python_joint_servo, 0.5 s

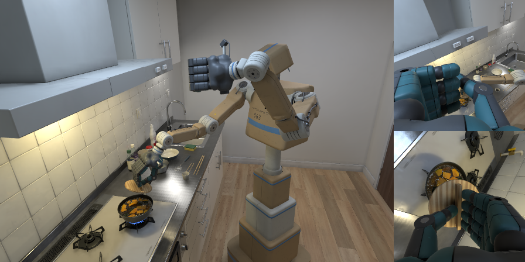R joints 59 7 41 4 -58 15, 855 -167 233, 64 0 -77, 77 -4 64, 7, tips 0 -17 178, 43 15 182, 14 15 182, -14 15 182, -43 15 182. L joints 76 45 68 -79 85 -135, 660 161 803, 35 -91 -21, -92 -29 -25, 0, tips 0 -1 180, 43 -9 145, 14 -9 145, -14 -9 145, -43 -9 145. Torso joints 703. Camera 1135 995 971, -46 -81 -37, -86 51 -6
right.servo_j([1.024, 0.118, 0.720, 0.068, -1.014, 0.257])
right.gripper.move(0.007)
right.move_thumb(0.000, -0.017, 0.178)
right.move_index(0.043, 0.015, 0.182)
right.move_middle(0.014, 0.015, 0.182)
right.move_ring(-0.014, 0.015, 0.182)
right.move_little(-0.043, 0.015, 0.182)
left.servo_j([1.321, 0.783, 1.190, -1.373, 1.485, -2.349])
left.gripper.move(0.000)
left.move_thumb(0.000, -0.001, 0.180)
left.move_index(0.043, -0.009, 0.145)
left.move_middle(0.014, -0.009, 0.145)
left.move_ring(-0.014, -0.009, 0.145)
left.move_little(-0.043, -0.009, 0.145)
torso.move(0.703)

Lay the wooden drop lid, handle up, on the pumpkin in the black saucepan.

right.servo_j([1.027, 0.122, 0.745, 0.077, -1.042, 0.247])
right.gripper.move(0.000)
right.move_thumb(0.000, -0.004, 0.173)
right.move_index(0.043, 0.008, 0.180)
right.move_middle(0.014, 0.008, 0.180)
right.move_ring(-0.014, 0.008, 0.180)
right.move_little(-0.043, 0.008, 0.180)
left.servo_j([1.323, 0.783, 1.187, -1.373, 1.486, -2.350])
torso.move(0.693)
